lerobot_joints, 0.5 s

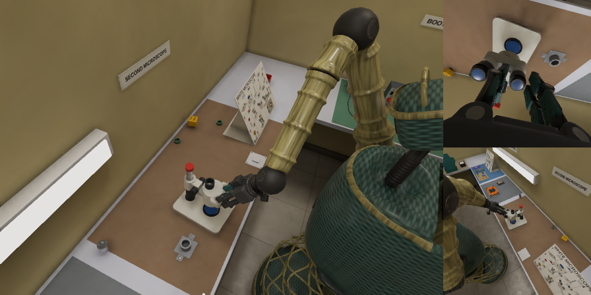R joints 152 -4 64 127 -82 -51 119, 481 202 217, 56 3 -83, -6 100 0, 42. Torso joints 545. Base. Camera 265 689 1020, 32 -61 -72, -84 -53 7
{"j1.pos": 151.7, "j2.pos": -3.8, "j3.pos": 64.2, "j4.pos": 126.5, "j5.pos": -82.1, "j6.pos": -51.0, "j7.pos": 118.9, "grip.pos": 37, "t1.pos": 544.6, "forward.pos": 0.0, "left.pos": 0.0, "turn_left.pos": 0.0}

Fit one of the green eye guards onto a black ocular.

{"j1.pos": 153.3, "j2.pos": -2.8, "j3.pos": 66.0, "j4.pos": 126.9, "j5.pos": -79.4, "j6.pos": -52.0, "j7.pos": 117.4, "grip.pos": 38, "t1.pos": 544.7, "forward.pos": 0.0, "left.pos": 0.0, "turn_left.pos": 0.0}
